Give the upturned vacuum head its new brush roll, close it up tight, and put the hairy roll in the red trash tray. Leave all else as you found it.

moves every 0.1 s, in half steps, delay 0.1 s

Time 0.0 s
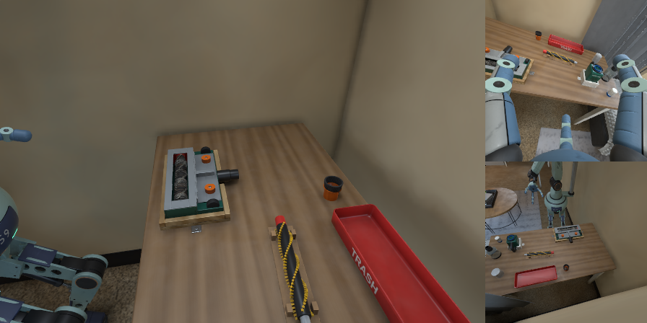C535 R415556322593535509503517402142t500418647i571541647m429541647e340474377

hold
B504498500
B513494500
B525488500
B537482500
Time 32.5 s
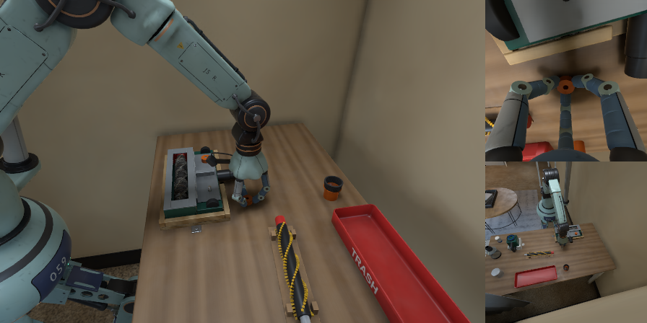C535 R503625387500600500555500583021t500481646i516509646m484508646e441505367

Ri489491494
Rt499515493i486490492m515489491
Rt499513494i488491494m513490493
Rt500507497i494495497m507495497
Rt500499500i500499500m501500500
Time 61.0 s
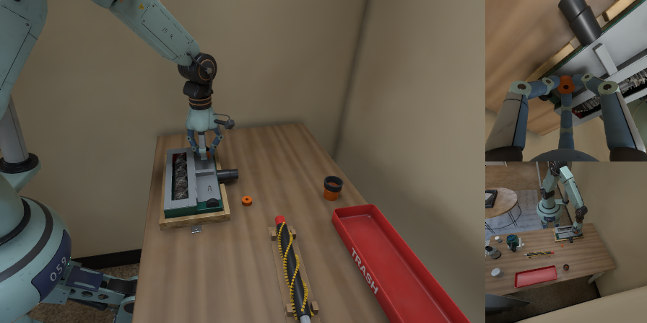C535 R472612424500600500414500449020t500481646i518509647m486509645e424493379

R559486521500556500500
R574506526500574500500
R577528529500582500500
R565544524499576498500
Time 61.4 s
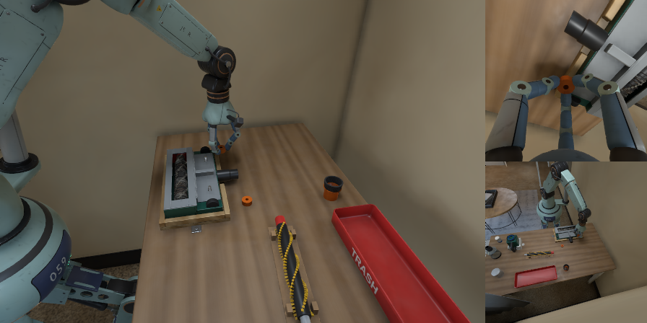C535 R485611428499600500400499492021t500481646i517509647m486508646e429498382

R550554517499568498500
R527550510501550497500
R511544503501534497500
R503532501500518500500
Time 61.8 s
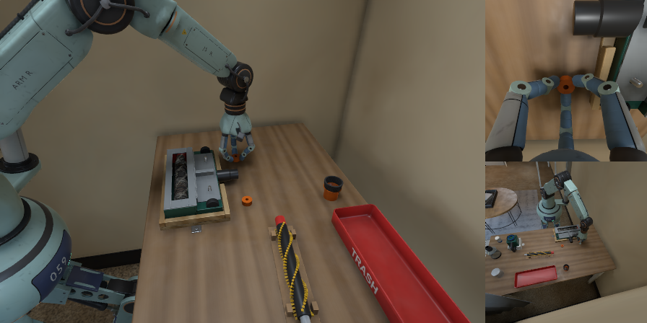C535 R495622432500600500407500536021t500481646i517509647m486508646e438510387

R500522500500506500500
R500512500
hold
Ri479487487m516487490
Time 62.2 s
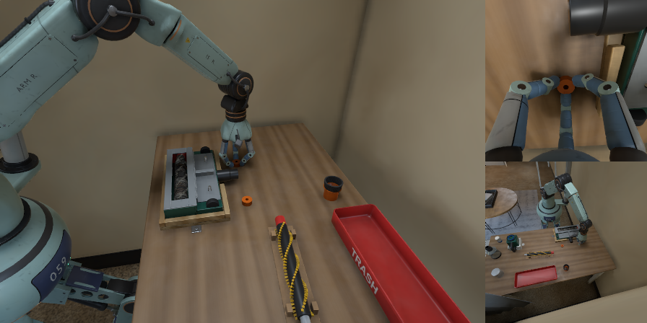C535 R495626432500600500409500541021t500481646i517509647m486508646e439513388

hold
Rt500513494i484490491m513490493
Rt500505498i494496498m505497498
R498498501t500499500i501500500m500501500
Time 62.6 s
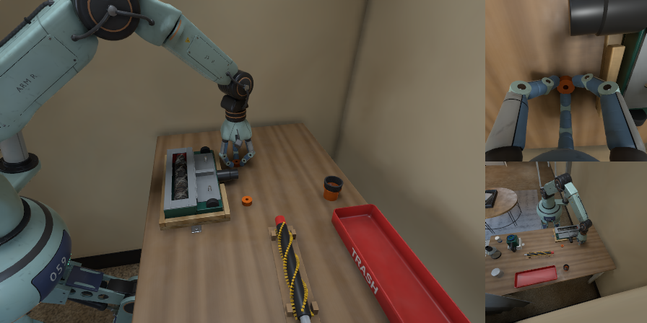C535 R495626432500600500409500541021t500481646i517509647m485508646e439513388

R498496501t500497500i503502500m498502500
R500496500t500495500i504502500m496503500
Rt500491500i508505499m491506499
R500496500t500494500i506504499m492505500
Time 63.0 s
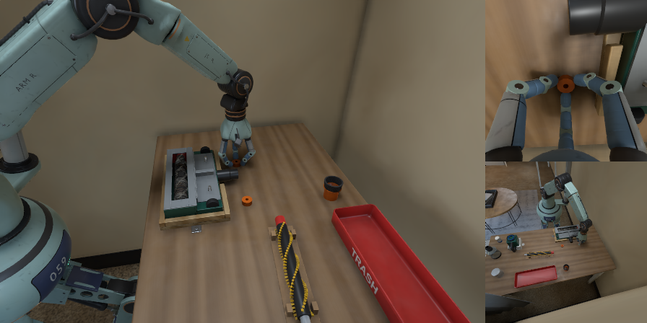C535 R495625432500600500409500541029t500476646i520511647m482510646e439512388

R500482500500504500500
R498466497500512500500i501501500
R488448484500530500500
R474436469500550500500
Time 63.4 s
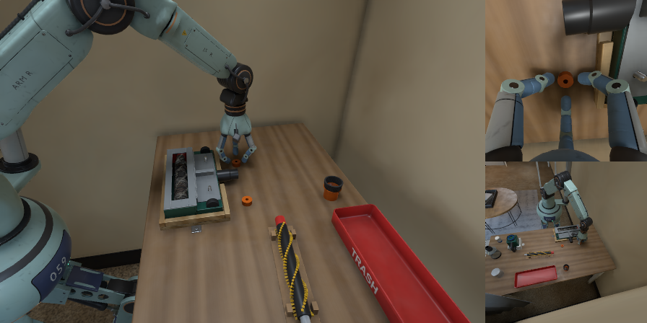C535 R494620431500600500412500548042t500471646i525514646m475514646e438510387

R459442450500564500500
R447454434500572500500
R442472425498572501500
R443486427498568501500
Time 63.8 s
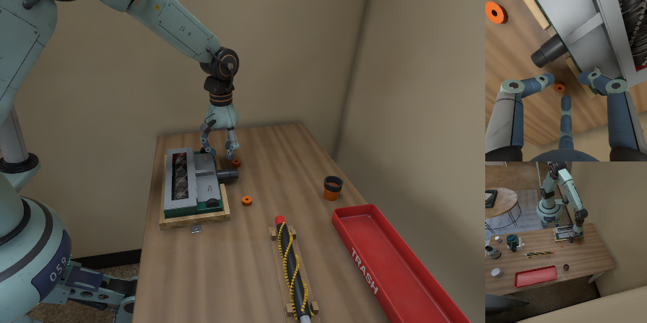C535 R485608419501600501445500584042t500471646i525514646m475514646e429497378

R453498440498556501500
R467504459498540501500
R483506480498522501500
R497502495
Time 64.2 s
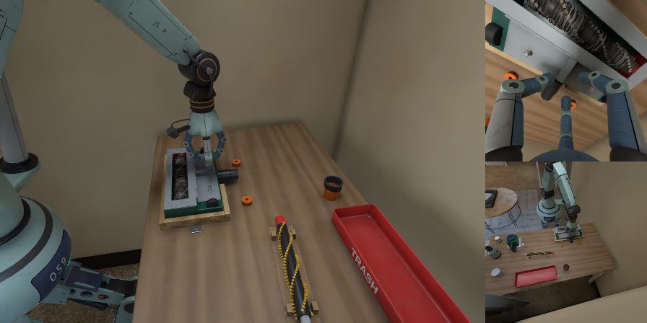C535 R475608408500600500480500598042t500471646i525514646m475514646e421489370

hold
R500500500
R498502501
R498514501t500504499i494497498m506497498
R498524501t500503500i497499500m502499500
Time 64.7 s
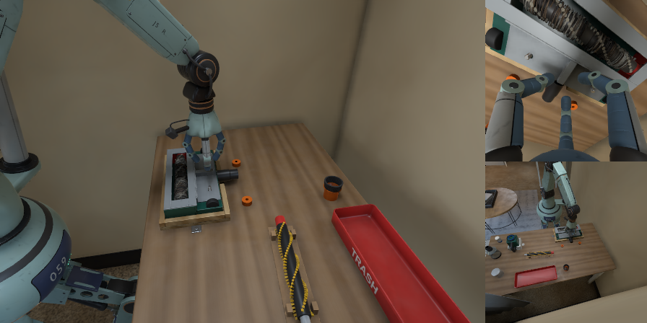C535 R475608407500600500481500598042t500471646i525514646m475514646e421489370

R499528503501500502500t500505499i493496498m507496498
R499528503t500500501i500500501m500500501
R500524500t500505499i494496498m506496498
R500516500t500499501i502501501m498501501
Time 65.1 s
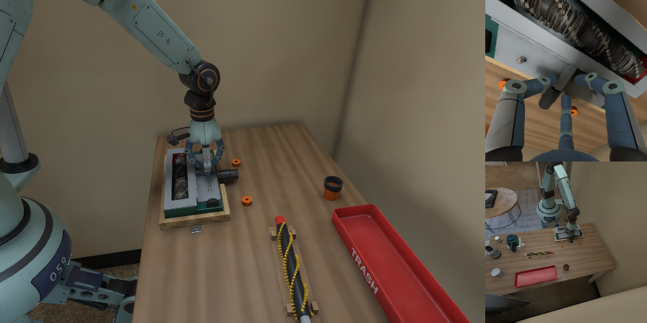C535 R475614408499600500481500598031t500476646i520512645m480512645e424491372

R500508500
Rt500497501
Ri504502501
Ri504502502m499501501
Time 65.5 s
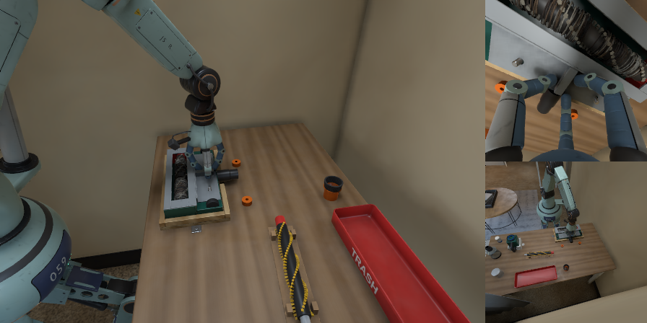C535 R475616408499600500481500598032t500475646i520511645m479512646e425492372

Rt500506500i498499501m504498500
R499502498t500512500i492495501m510495500
Rt500512500i491495500m510494500
R501500497t500505500i493496500
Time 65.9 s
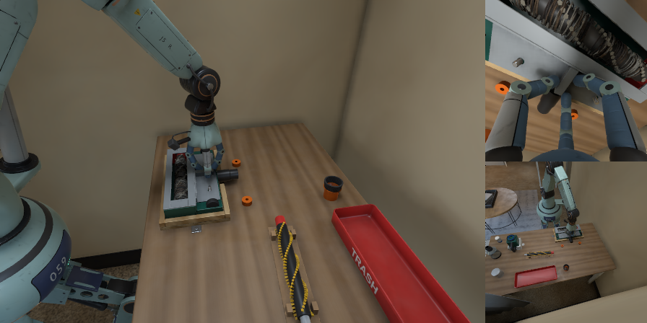C535 R475616408499600500481500598022t500481647i517510647m483510646e425492372

Rt500511493i486492490m513492491
Rt500524484i473482477m527483477
Rt500533475i466478464m534479464
Ri474479473m526480473
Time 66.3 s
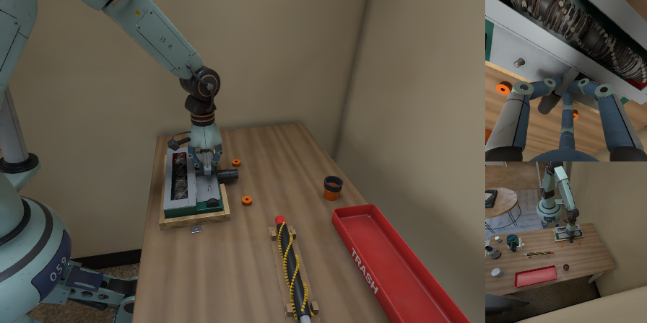C535 R475616407499600500481500598008t500484645i506508642m494508642e425492372

Rt500533477i475477475m525478475
Rt500532478m527479472
Ri476476475
R500492500
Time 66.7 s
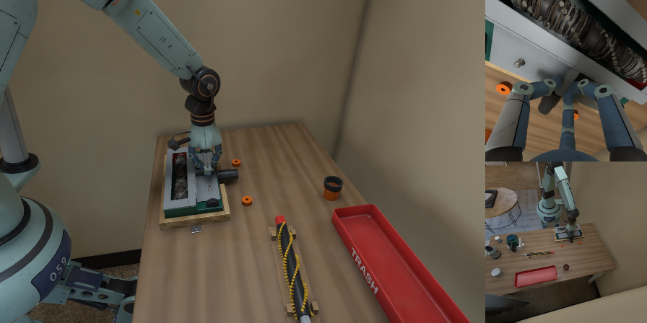C535 R475616407499600500481500598007t500485645i505508642m495508642e425492372

R500482500i472479471m527479472
R500470500
R501464495
R504456475
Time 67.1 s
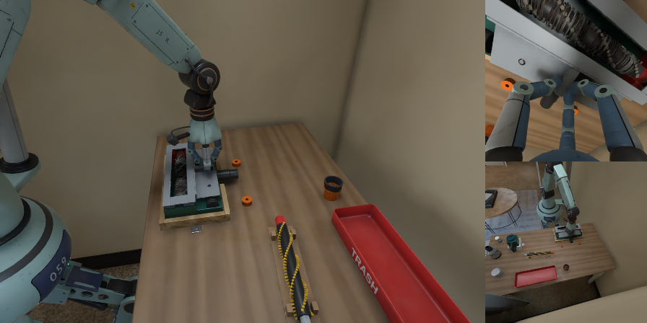C535 R475611407500600500481500598007t500485645i505509642m495508641e423490371

R508452451
R513456427
R516466414
R516478409
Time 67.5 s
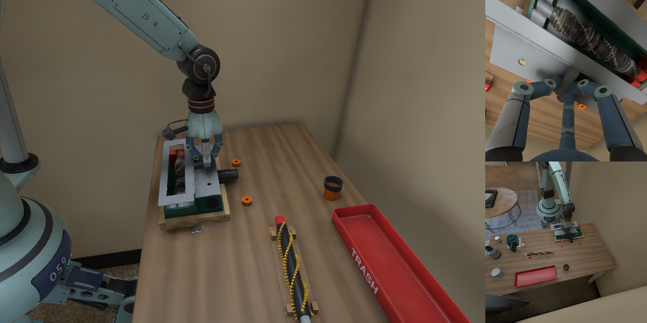C535 R477602395500600500481499598007t500485645i505509642m495508641e418486364

R517488406
R517494404
R516498402
R516504405
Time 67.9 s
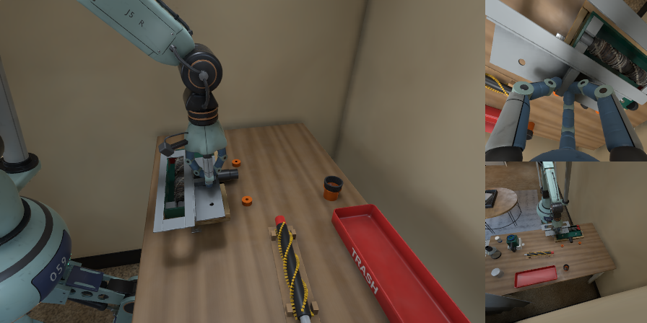C535 R481599374500600501481499598007t500485645i505509642m495508641e415483357

R516510405
R517516406
R517520406
R515526407
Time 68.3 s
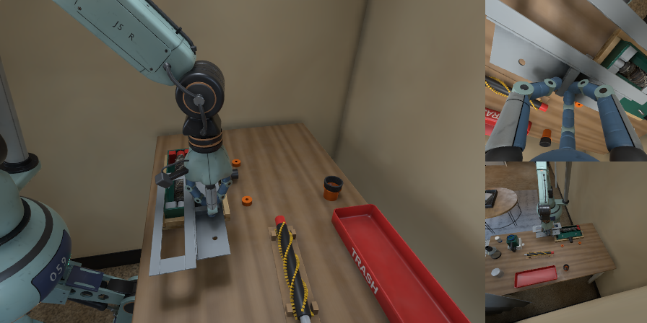C535 R484602352500600500481499598007t500485645i505509642m495508641e417484352

R515534412
R516546421
R512558430
R506560452
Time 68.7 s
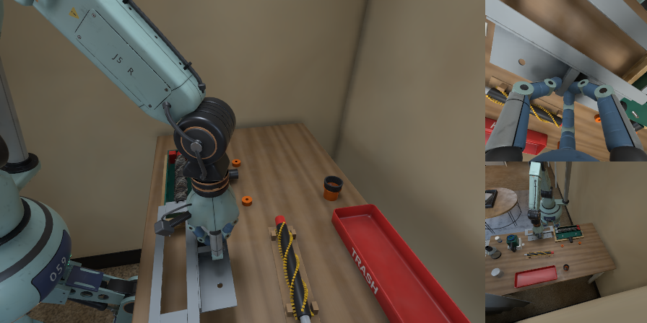C535 R487611334499600500481500598007t500485645i505509642m495508641e424488346

R504554475
R501544490
R501536497500500500500
R500526500
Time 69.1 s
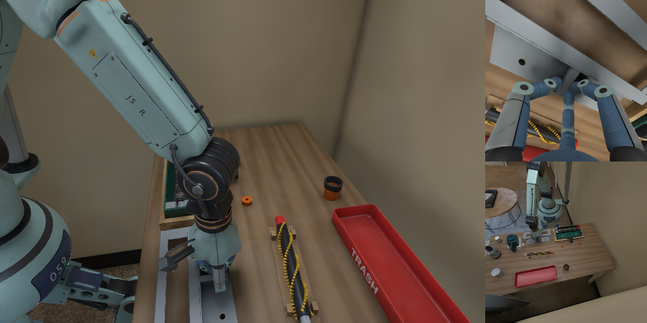C535 R488622328499600500481500598007t500485645i505509642m495508641e432494342

R500520500
R500510500
hold
hold
Rt500517491i484487488m515488488
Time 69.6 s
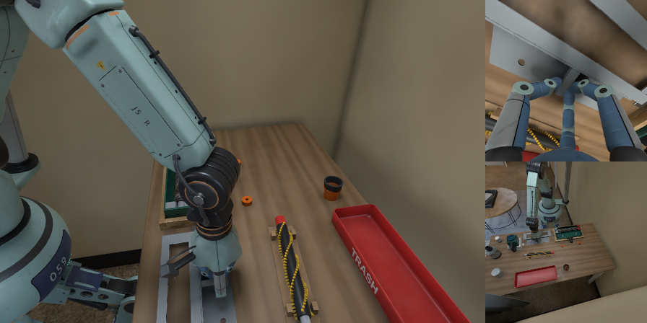C535 R488626328500600500481500598007t500485645i505509642m495509641e434496342

R498500501t500501500i499500500m501500500
Rt500498500i502501500m498501500
R500498500t500496500i503502500m497502500
R500498500t500490500i511504501m490504501
R500494500t500487501i514504503m487504503
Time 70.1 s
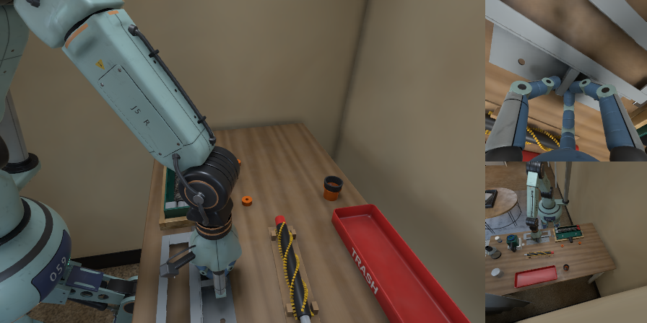C535 R488625328499600500481500598014t500481645i508511643m492511642e434496342

R498480501501502497500t500491501i514503503m487503503
R499462505501508495500i510502503m490502503
R491444519503522489500m494501502
R483432538507538480500
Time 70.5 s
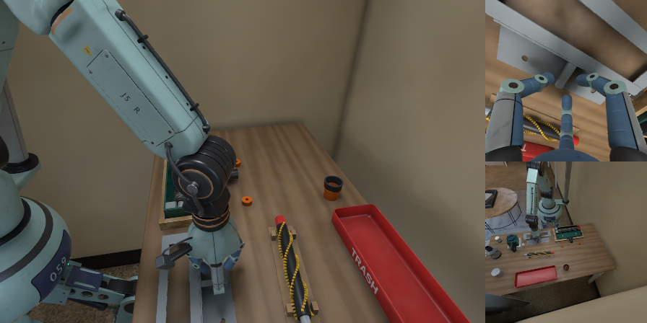C535 R488619329503600501486500599038t500471646i522514646m478514646e431493342

R472434563510548473500t500501500i502500500
R463444582513554471500m499500500
R459458592515556475500i501500500m499500500
R458470594518554483500
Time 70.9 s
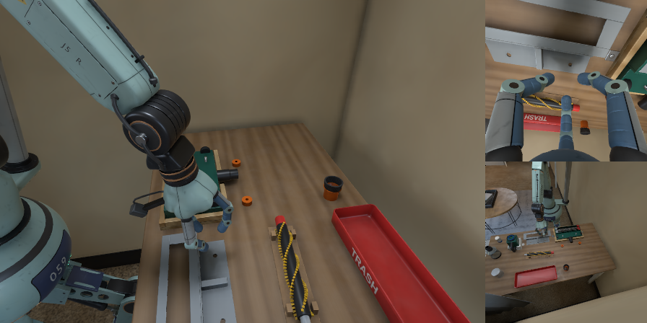C535 R482606344524597503522491597041t500471646i525514646m476514646e412481348

R461478595519550489500
R462484592518548494500
R465490590517546501500
R466494592516546507500
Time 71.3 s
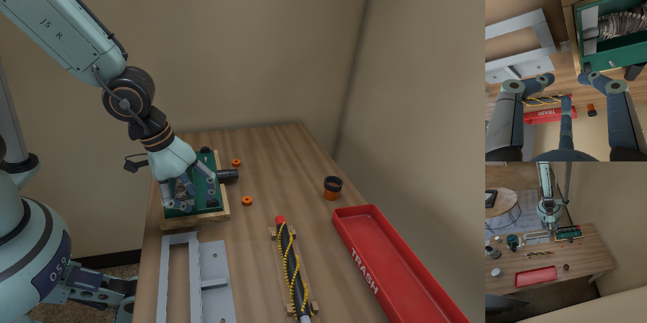C535 R473601365533594505555477580041t500472646i525514646m476514646e398476351

R464498593513548513500
R463502599512552521500
R462508601510554524500
R464516600507554528500
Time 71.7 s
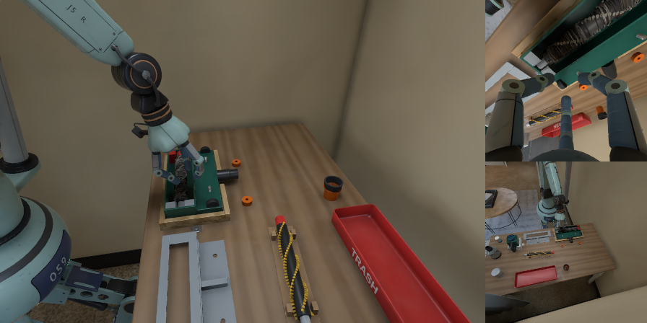C535 R465601386524597503583478551041t500472646i525514646m475514646e398476354

R469522586506546526500
R478528562503536521500
R486526536501524513500
R495514515501512506500
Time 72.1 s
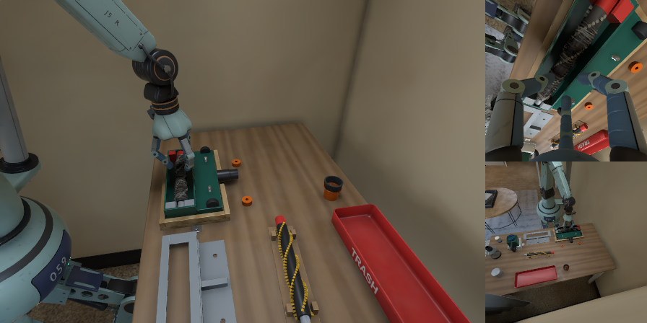C535 R459606402508600501597492522041t500472646i525514646m475514646e407480362

hold
hold
hold
R500516500t500498500i502501500m498501500
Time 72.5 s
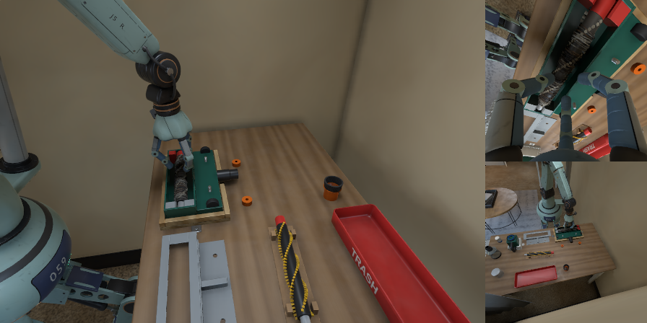C535 R458607403507600501598493519041t500472646i525514646m475514646e409481364

R499534503500502500500
R501540502
R500534500500502500500
R499526498
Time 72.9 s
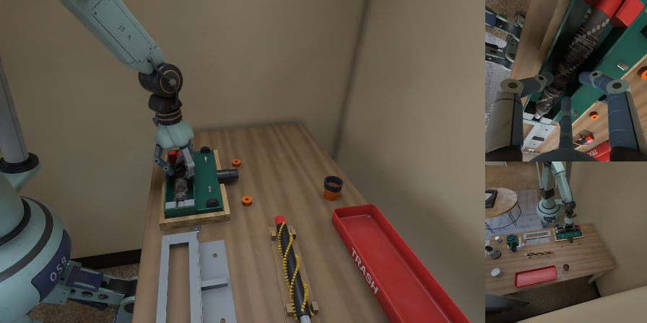C535 R458614403506600501598494518045t500470646i527515647m474515647e413483366

R498522501
R500512500
R500504500
hold
Rt500498501
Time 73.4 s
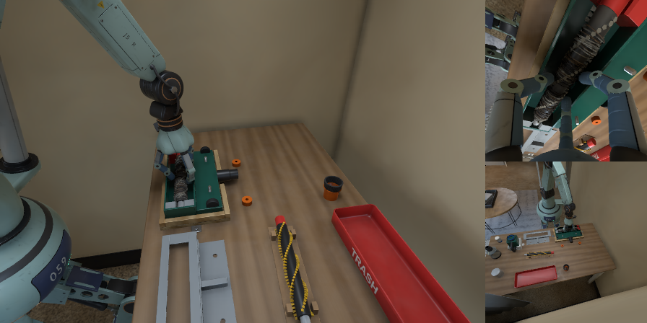C535 R458617403506600501598494518044t500470646i527515646m474516646e415485368

Ri496498500m504497500
hold
R502504499
Ri496497500m505497500
R503504501i496497500
Ri495497500m505497500
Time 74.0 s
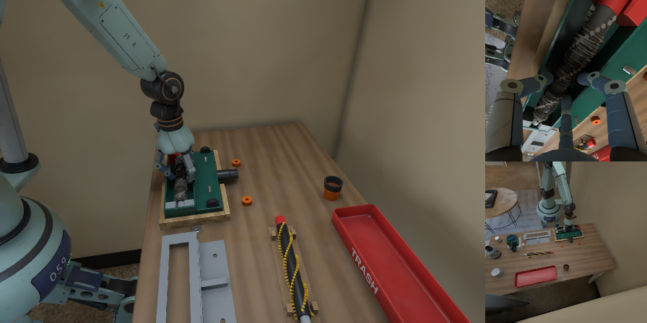C535 R459617403506600501598494518041t500469646i524514647m477514647e416485368

Ri495497500m505496500
R503504501i494497499m505496499
Ri494496499m506496499
R503504501i494496499m506496499
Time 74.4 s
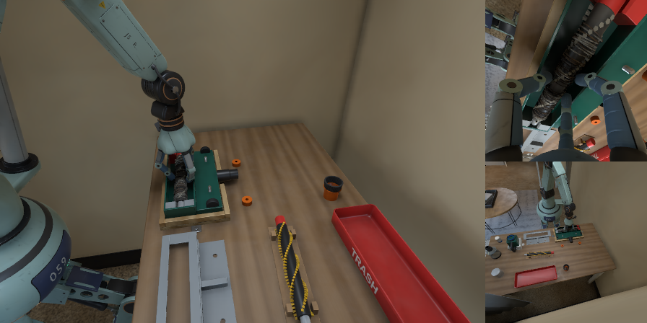C535 R459617404506600501598494518037t500467647i520512647m480512648e416485368

R503504501i495496499m506496499
R503504501i494496499m506496499
R504504500t500502499m506496499
Ri494496499m506495499
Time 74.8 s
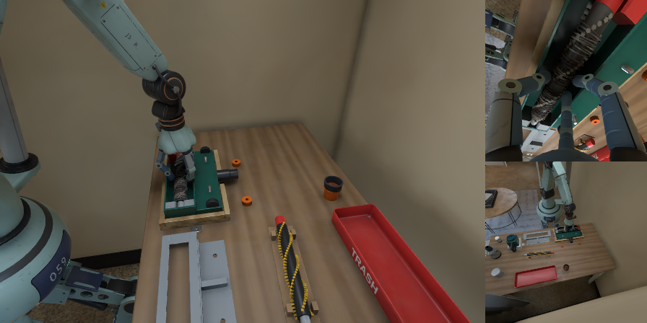C535 R460617404506600501598494518032t500465647i516510647m484510648e416485368

Rt500502499i494496499m506495499
R503504501t500501500m506495499
Ri494496499m507495499
R502506499t500501500i494496499m507495499
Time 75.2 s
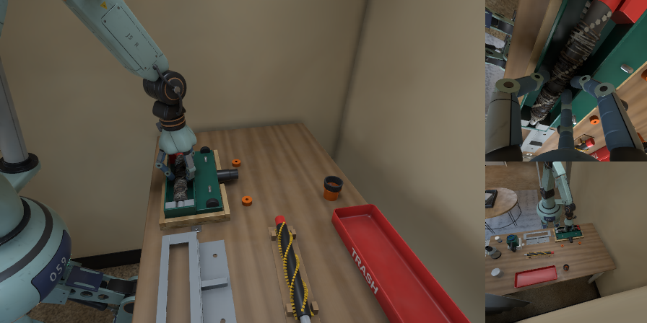C535 R460617404506600501598494518029t500464647i514508648m487509648e416485368

R500508500i494496499m507495498
R500508500t500503499i497498498m504496497
R500510500t500512497i488492492m513491491
Rt500520494i479487485m522485484
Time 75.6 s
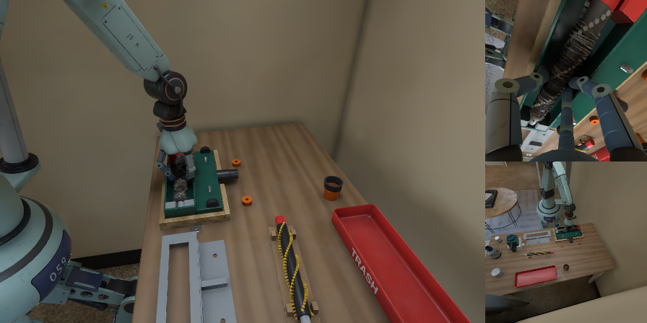C535 R460617404506600501598494518025t500463647i511507648m491507648e416486369

Rt500526491i474483480m526482479
Rt500525491i477484481m524483480
hold
R500500500
R500496500
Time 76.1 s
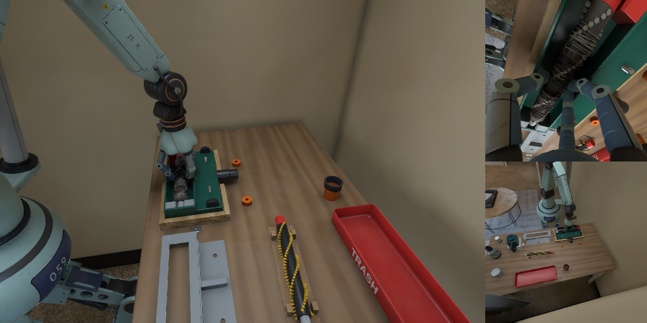C535 R460618404506600501598494518020t500464646i506507645m495507646e417486369

R500494500
R500492500
R502490499
R502490499
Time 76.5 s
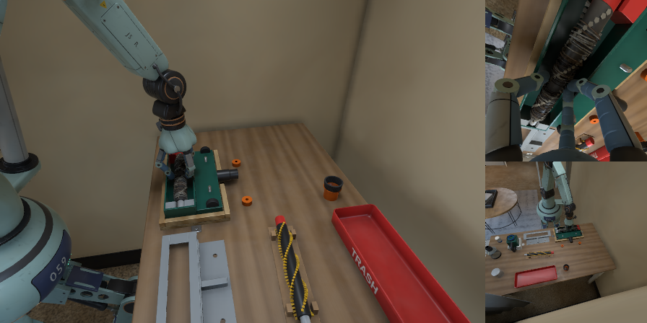C535 R460616404506600501598493518020t500464646i506507645m496507646e416485368

R500488500
R500484500
R500482500
R500480500
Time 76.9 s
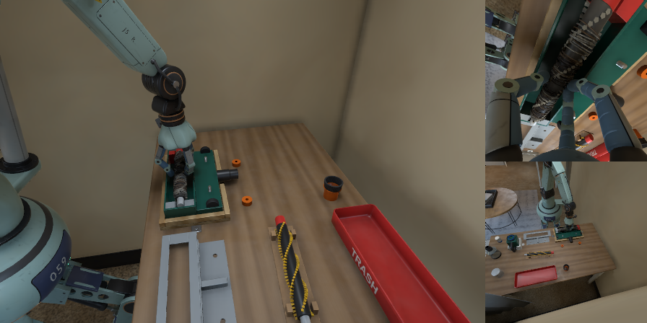C535 R460613404507600501598493518020t500464646i506507645m496507646e414484367

R503472498
R510464494
R529458483501500495500
R552454469503500489500
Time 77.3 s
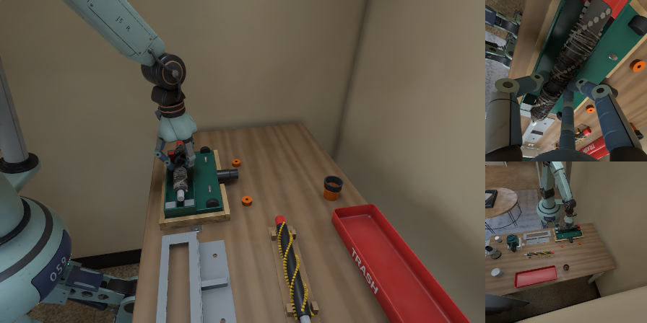C535 R462607403507600501598493518020t500464646i506507645m496507646e411482364

R573458459503500482500
R584468450505500476500
R590476447505500474500
R593482445504500472500
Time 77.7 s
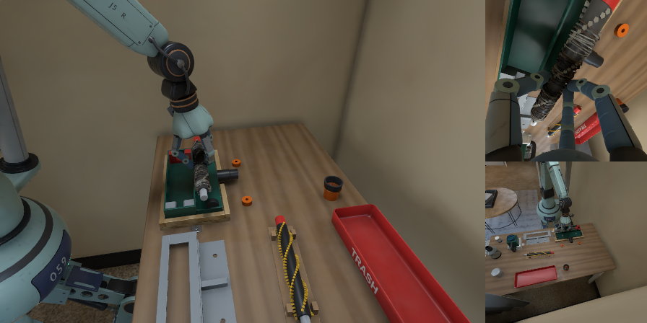C535 R479598393521598505596478517020t500464646i506507645m496507646e408480359

R596486446503500473500
R596490446504500475500
R596492446503500477500
R595494444504500479500
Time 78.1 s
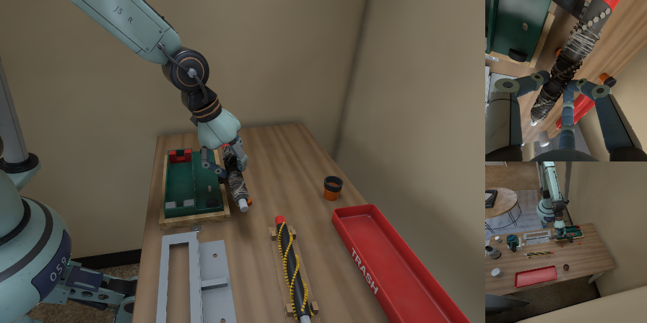C535 R500595381539592508590460516020t500464646i506507645m496507646e411481357

R596498446504500484500
R596500446503500485500
R596502446502500487500
R597502445501500490500
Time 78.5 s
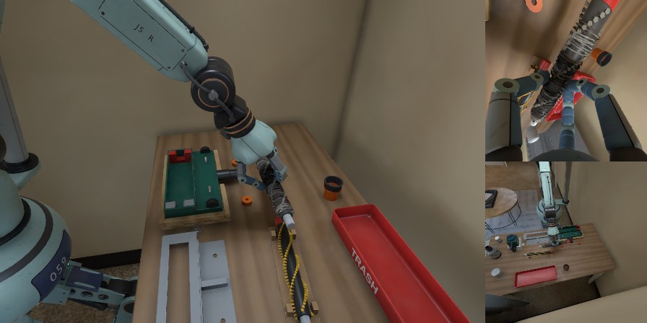C535 R521594369550586510585449516020t500464646i506507645m496507646e420486355

R596504446500500493500
R597508445
R596510446
R597512445
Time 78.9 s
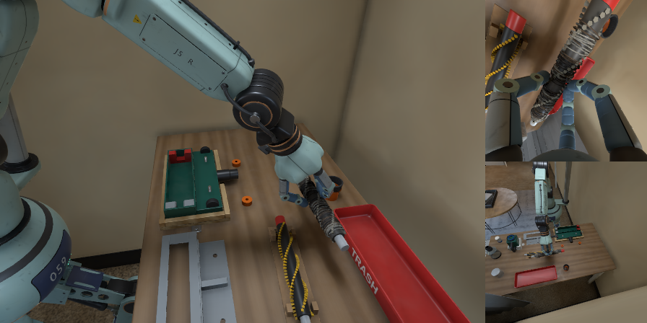C535 R542596356553584510583446515020t500464646i506507645m496507646e434495351

R595514448
R597520447500500500500
R589526450
R578532456500500500500
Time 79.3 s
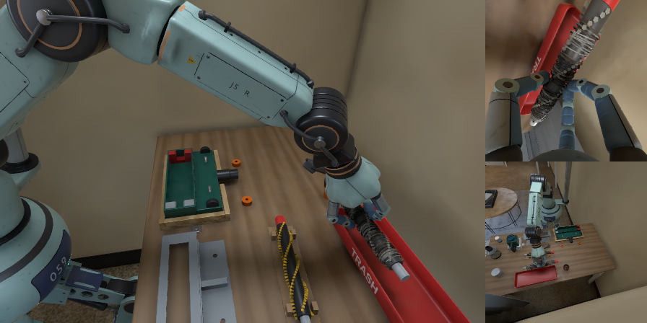C535 R563599345552585510583447516020t500464646i507507645m496507646e448511346

R558534468
R535534481
R514520492
R503506498
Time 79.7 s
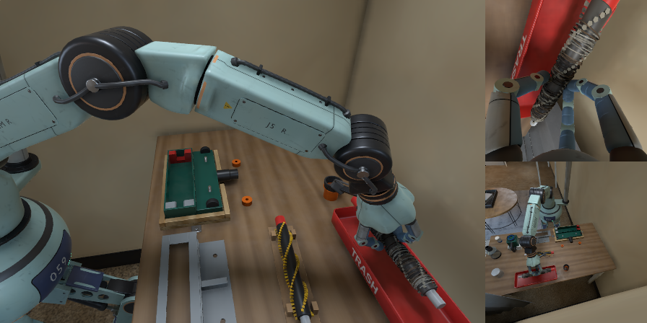C535 R574606338552585510584447516020t500464646i507507645m496507646e458528342

hold
hold
hold
hold
R511516503500502500500
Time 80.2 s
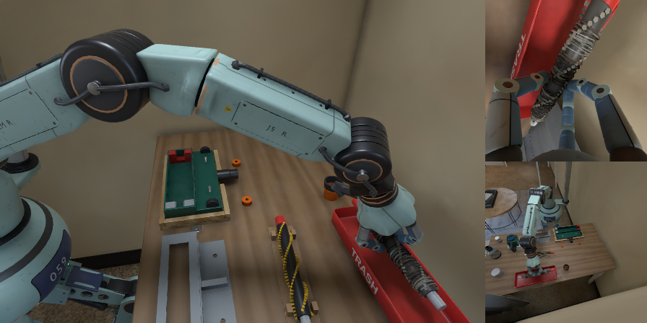C535 R574607338552585510583447516020t500464646i507507645m496507646e459529342

R521534504
R525542504498502501500
R522534501
R517528501
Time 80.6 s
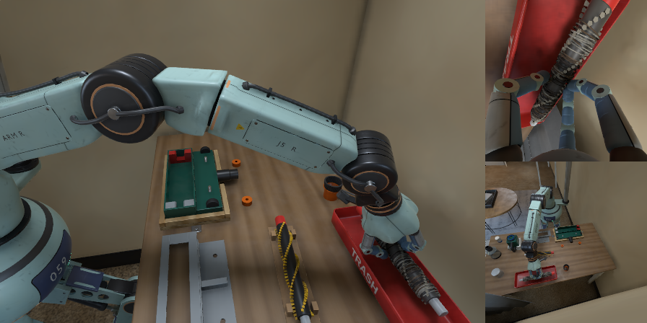C535 R578614339552585509584448515020t500464646i507507645m496507646e462537342

R515526503
R514524504
R511518503
R507508500
